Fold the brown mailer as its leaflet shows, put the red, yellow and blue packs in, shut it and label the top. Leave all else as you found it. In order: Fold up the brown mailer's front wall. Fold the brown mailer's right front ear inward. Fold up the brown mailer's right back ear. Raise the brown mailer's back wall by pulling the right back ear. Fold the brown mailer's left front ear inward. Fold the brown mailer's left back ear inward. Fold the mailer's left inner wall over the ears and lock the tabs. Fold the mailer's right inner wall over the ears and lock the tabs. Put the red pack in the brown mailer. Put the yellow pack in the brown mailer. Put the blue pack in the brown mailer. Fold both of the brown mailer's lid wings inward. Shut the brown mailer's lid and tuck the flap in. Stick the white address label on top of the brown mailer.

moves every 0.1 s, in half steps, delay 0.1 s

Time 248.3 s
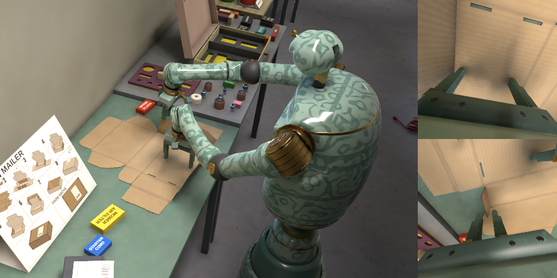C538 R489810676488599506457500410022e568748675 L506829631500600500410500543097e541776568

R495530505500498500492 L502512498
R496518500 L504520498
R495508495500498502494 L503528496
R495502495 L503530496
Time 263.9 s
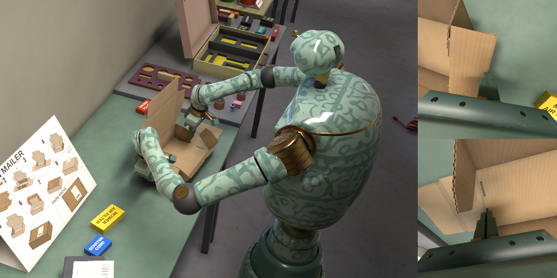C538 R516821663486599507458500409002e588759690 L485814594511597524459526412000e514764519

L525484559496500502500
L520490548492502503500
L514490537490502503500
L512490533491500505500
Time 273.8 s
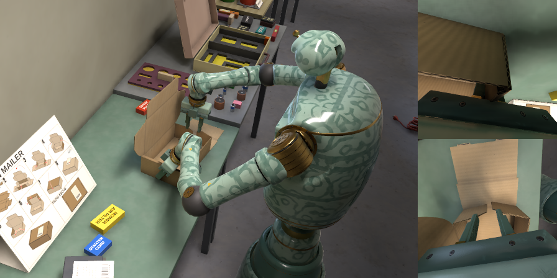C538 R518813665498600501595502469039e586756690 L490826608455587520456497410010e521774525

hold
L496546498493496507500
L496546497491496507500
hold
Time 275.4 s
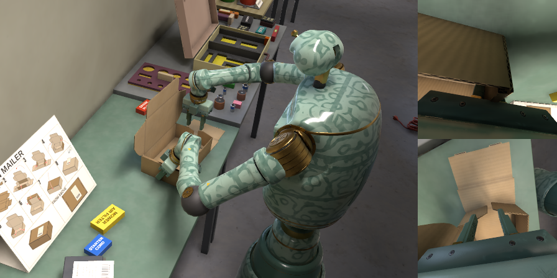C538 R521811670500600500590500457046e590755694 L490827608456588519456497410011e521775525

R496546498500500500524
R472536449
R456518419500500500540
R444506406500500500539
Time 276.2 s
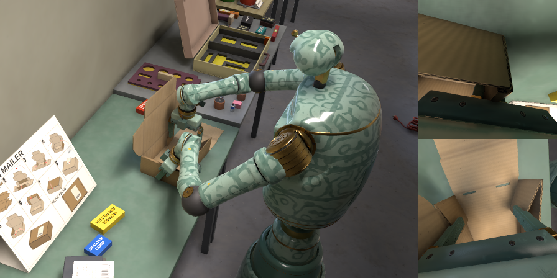C538 R510818650500600501590500456109e576758678 L490827607456588518457497410011e521775525

R531500490500500500460
R536496528500500500490
R528488567498500500490
R522474568498500498460
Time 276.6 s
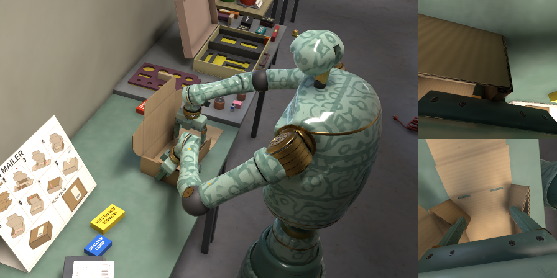C538 R516817655499600500590501456095e582758685 L490827607456588518457497410011e521775525

R519458544500506498460
R520448534500532500460
R525450541500560500460
R535468554500576498474
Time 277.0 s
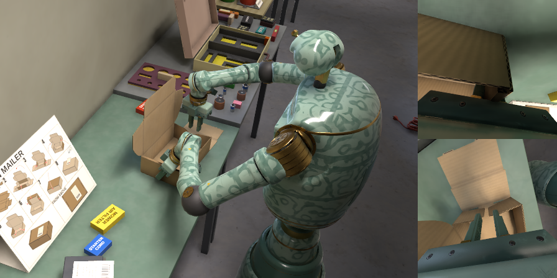C538 R521807664499600500579501438015e587752693 L490827607456588518457497410011e521775525

R537486560500582498500
R538502566500582498500
R534512568500580500500
R530518569500580500500
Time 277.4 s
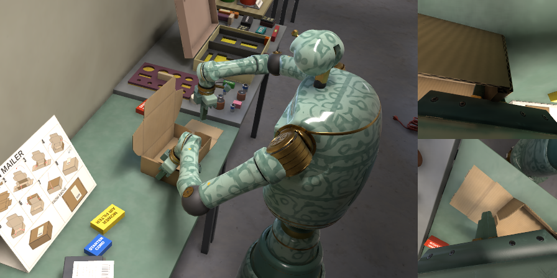C538 R529806677500600500532500405000e597748701 L490827607456588518457497410011e521775525

R524522570500580500500
R523526572500580498500
R520530570500576498500
R518544566500562500500
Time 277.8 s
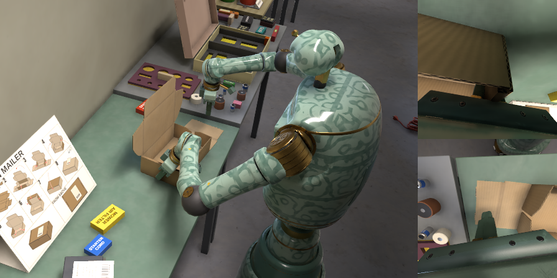C538 R534811692500600499475500403000e604748704 L490827607456588518457497410011e521775525

R517558558502542500500
R510564537502522500500
R504558516
R498536502
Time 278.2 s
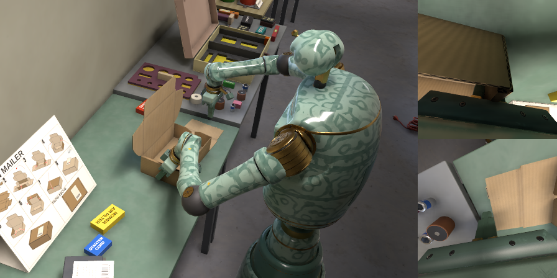C538 R536823701500600500456500410000e606752703 L490827607456588518457497410011e521775525

R498514498
hold
hold
hold
hold
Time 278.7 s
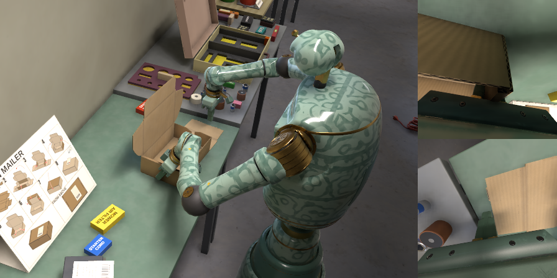C538 R536825700500600500456500410000e606753703 L490827607456588518457497410011e521775525

R496500500
R494500501
hold
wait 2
R497516504
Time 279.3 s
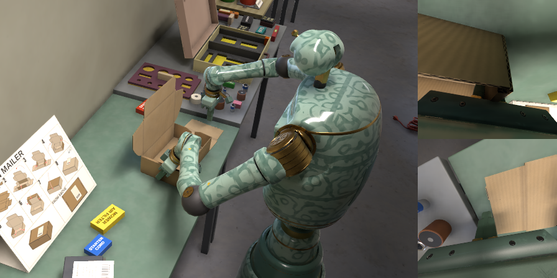C538 R536825700500600500456500410000e606753703 L490827607456588518457497410011e521775525

R495530507500498500500
R497530504
R498518500
R498512500
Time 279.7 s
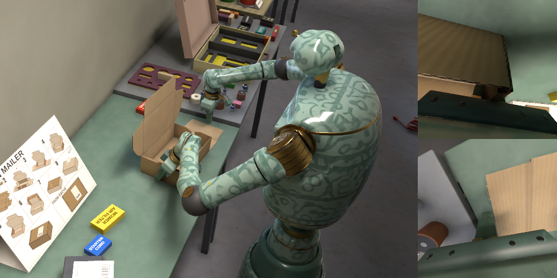C538 R535829701500600500457500410000e605755701 L490827607456588518457497410011e521775525

R498510500
hold
hold
R495504493
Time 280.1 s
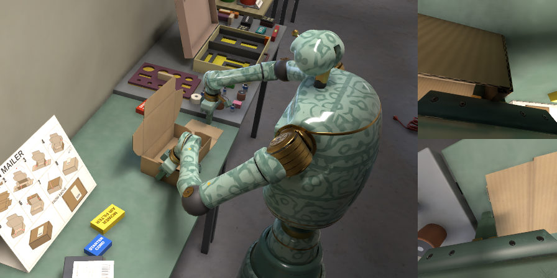C538 R535830701500600500457500410000e605756701 L490827607456588518457497410011e521774525

R492500487
R490500481
R490498487
R490492487
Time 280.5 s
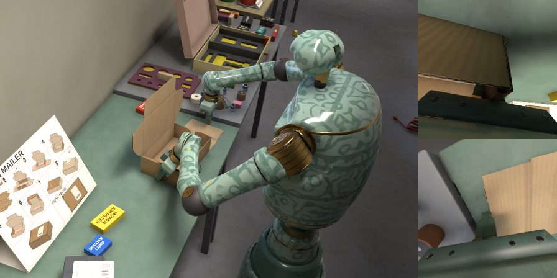C538 R535830700501600501457501410000e604756701 L490827607456588518457497410011e521775525

R490484485
R490468481
R487454473
R482446464
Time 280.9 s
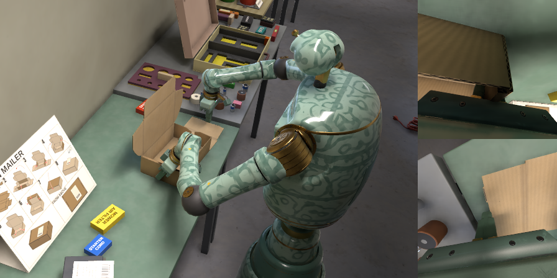C538 R534824699501600502457502410000e604753702 L490827607456588518457497410011e521774525

R477450456492500503500
R471464445481498508500
R468478437469498514500
R463498430462500519500
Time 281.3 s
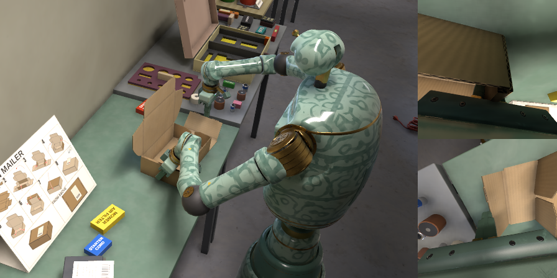C538 R530815690496600492458491410000e603751703 L490827607456588518457497410011e521774525

R466512438464500518500
R479536462
R495558489494500503500
R503566506509500495500
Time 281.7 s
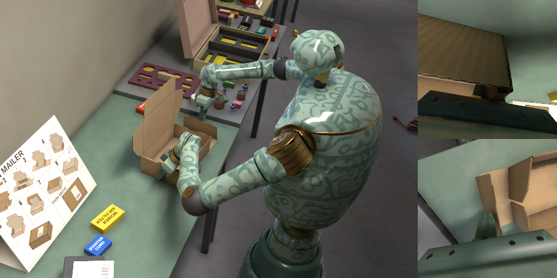C538 R526821682489597477459474413000e603756700 L490827607456588518457497410011e521775525

R503560510517500492500
R500540502513500492500
R495520493
R494504487498498498500
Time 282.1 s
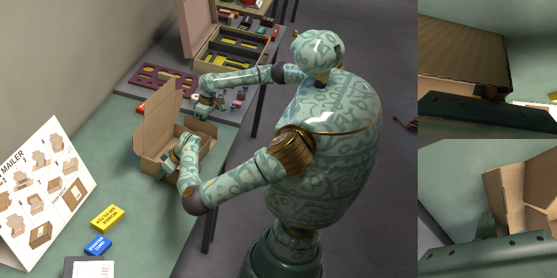C538 R527828684492599485457483411000e601758698 L490827607456588518457497410011e521774525

R492492485494498501500
R492476481492500503500
R489460477491500505500
R484452468489500505500
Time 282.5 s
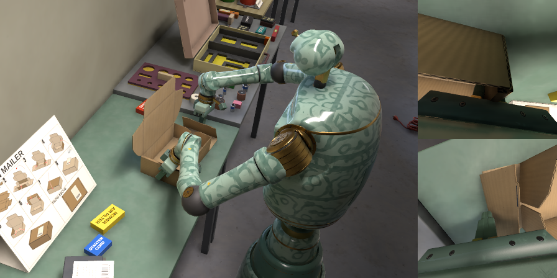C538 R526823682491598482458479412000e601757699 L490827607456588518457497410011e521774525

R479452460489498505500
R474456449490498503500
R471462443
R471474441498500500500
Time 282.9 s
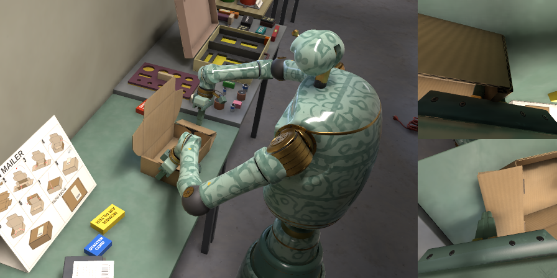C538 R522813674489597477459474413000e599753700 L490827607456588518457497410011e521774525

R471484443504500498500
R476488454508500497500
R482488464507498495500
R484490470507498495500
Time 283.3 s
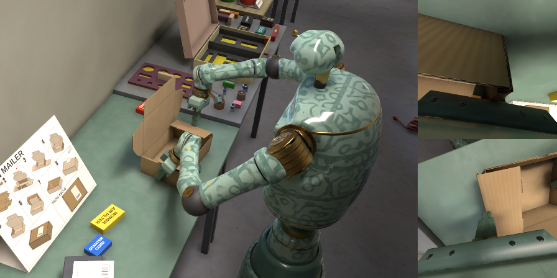C538 R518809665491598481458478412000e592752697 L490827607456588518457497410011e521775525

R485490472507500495520
R488496483506500497500
R496502497502500500540
R503506508500500500526
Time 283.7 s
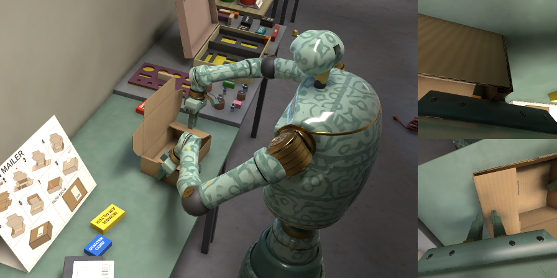C538 R516808661493598484458483411040e588751695 L490827607456588518457497410011e521775525

R506506515
R504506514
hold
R498502502
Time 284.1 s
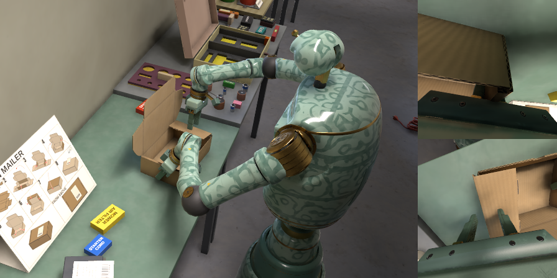C538 R517808663493598484458482411046e590751695 L490827607456588518457497410011e521774525

hold
R498504500500500502512
R496512497501502508500
R491520495502504514506
R491522493508504515500
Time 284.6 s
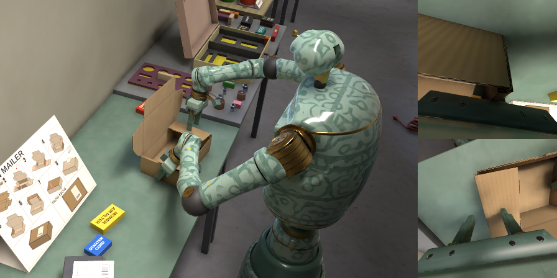C538 R517810663487598485458480411062e592753696 L490827607456588518457497410011e521774525

R491520493514504512500
R491518489517502510500
R491518489517502510500
R491520491519502508500
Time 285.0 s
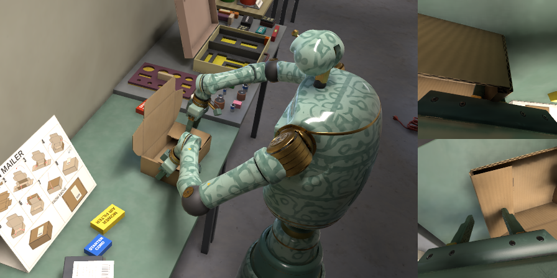C538 R515813661478597496457486411062e592755695 L490827607456588518457497410011e521774525

R493522495519502508500
R496522497519500508500
R496524500519500510494
R496530502520500516500
